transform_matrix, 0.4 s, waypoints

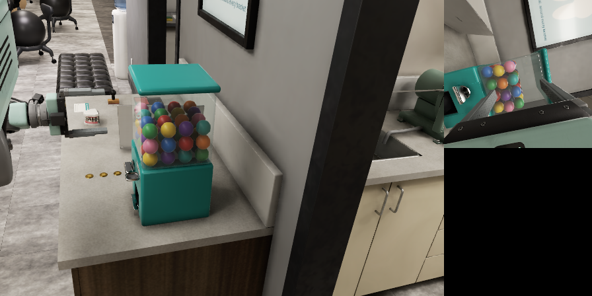R 751 -216 334, 0 -100 0, 0 0 100, 110. Base. Camera -365 -168 810, 83 -32 -47, -32 -94 8
matrix: 1.000 -0.002 0.001 0.751 0.001 0.001 -1.000 -0.216 0.002 1.000 0.001 0.334; gripper: 0.110
base: 0.000 0.000 0.000

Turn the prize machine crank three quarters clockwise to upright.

matrix: 1.000 -0.002 0.000 0.751 0.000 0.000 -1.000 -0.217 0.002 1.000 0.000 0.233
